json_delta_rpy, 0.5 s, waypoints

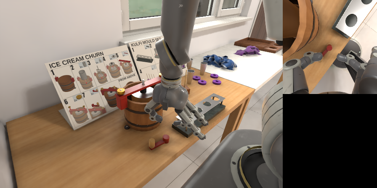R 378 -132 97, 5 -10 -99, -90 -44 0, 40, tips 0 -33 158, 30 125 157, 0 31 160, -30 121 160. Camera 102 248 503, 63 -57 -52, -67 -74 -1

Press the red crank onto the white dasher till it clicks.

{"arm": {"position": {"x": 0.0, "y": -0.5, "z": -50.6}, "rotation": {"roll": 0.3, "pitch": -0.2, "yaw": -0.1}, "grip": 0.26, "thumb": {"thumb_x": 0.0, "thumb_y": 0.0, "thumb_z": 0.2}, "index": {"index_x": 0.0, "index_y": -0.5, "index_z": 0.2}, "middle": {"middle_x": 0.0, "middle_y": -0.3, "middle_z": -0.6}, "ring": {"ring_x": 0.0, "ring_y": 4.2, "ring_z": -4.1}}}
